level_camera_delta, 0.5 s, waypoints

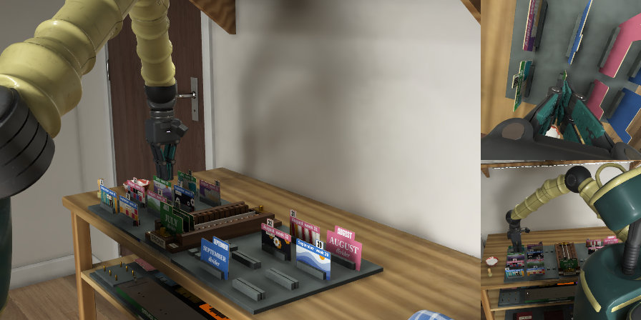R -212 455 1740, 0 100 0, -83 0 -56, 0. Camera 541, 0 24 97, 100 2 0

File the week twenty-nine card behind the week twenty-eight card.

R500469499500500500499
